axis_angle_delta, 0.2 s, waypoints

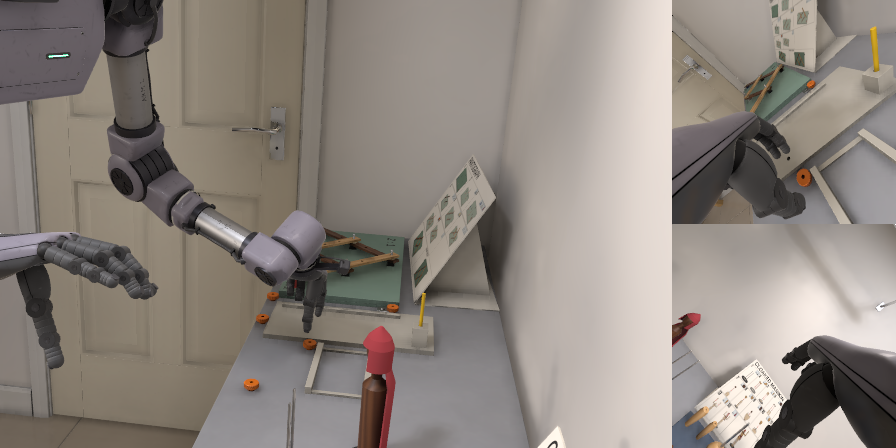R 351 -149 346, 70 8 -71, 60 48 64, 96, tips 15 -12 123, 26 105 124, 5 106 125, -16 106 122, -40 102 103. L 238 496 71, -2 0 -100, 33 -94 0, 55, tips 15 -9 125, 23 -78 125, 5 -80 125, -11 -40 66, -27 -38 59. Base. Camera 873 -648 690, -44 84 -31, 88 48 6

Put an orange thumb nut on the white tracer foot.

right position: 0.0 0.0 0.0; index: 0.0 0.0 0.0; middle: 0.0 0.0 0.0; ring: 0.0 0.0 0.0
left position: 0.0 0.0 -2.1; rotation: 0.04 -0.44 0.90 2.7; gripper: 3.8; thumb: 0.0 -1.1 0.0; index: -0.1 0.6 0.0; middle: 0.0 0.8 0.0; ring: 0.0 0.0 -0.1; little: 0.0 0.0 0.0
base: 0.0 0.0 0.0
